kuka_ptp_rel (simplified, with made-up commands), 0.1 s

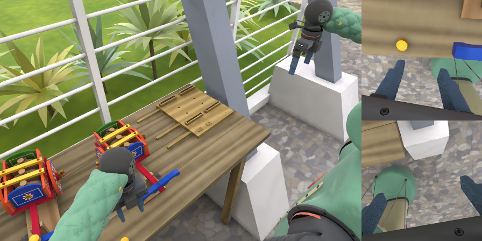R joints 127 86 -96 134 -66 110 -128, 450 -438 302, 0 0 -100, 0 -100 0, 110. L joints 115 79 -112 137 -81 92 47, 489 370 110, -10 1 -100, -19 -98 0, 50. Torso joints 554. Base. Camera 103 526 833, 54 -50 -67, -68 -73 0

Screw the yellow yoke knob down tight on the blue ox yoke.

L: PTP_REL {A1 -1.11, A2 2.19, A3 -0.36, A4 0.12, A5 -2.41, A6 -1.24, A7 4.10}
